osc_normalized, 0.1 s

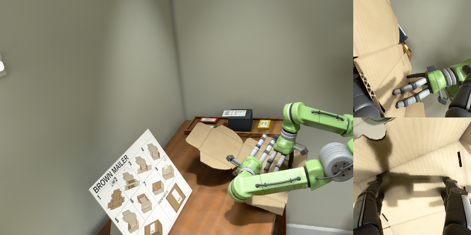R 533 -5 796, 27 0 -96, 36 93 10, 126, tips 19 -71 148, 18 74 147, -18 74 146, -18 -74 147. L 614 74 890, 1 -100 -7, -59 -6 80, 126, tips 19 100 127, 18 -103 128, -18 -102 129, -18 102 129. Base. Camera 373 1416 1638, 34 -86 -38, -94 -32 -12

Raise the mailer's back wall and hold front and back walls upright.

[0.007, 0.001, -0.014, 0.004, 0.073, -0.010, -0.79, 0.000, -0.006, 0.002, 0.000, 0.000, 0.000, 0.000, 0.000, 0.000, 0.000, 0.000, 0.000, -0.018, 0.006, -0.019, -0.006, -0.052, -0.014, -1.00, 0.000, 0.000, 0.000, 0.000, 0.000, 0.000, 0.000, 0.000, 0.000, 0.000, 0.000, 0.000, 0.000, 0.000, 0.000]
